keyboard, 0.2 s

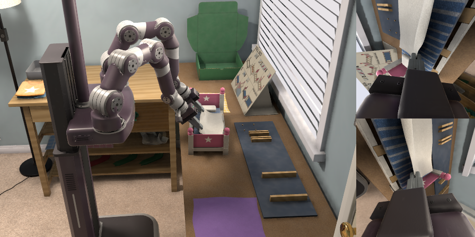R 84 1002 1641, 63 77 -2, 77 -63 -3, 2. L 100 1003 1817, 63 77 8, -77 63 7, 2. Base. Camera 1876, -1 50 86, 100 2 0

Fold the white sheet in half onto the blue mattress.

R> a10 f8 l2 x1 L> a10 f8 k1 l3 x1
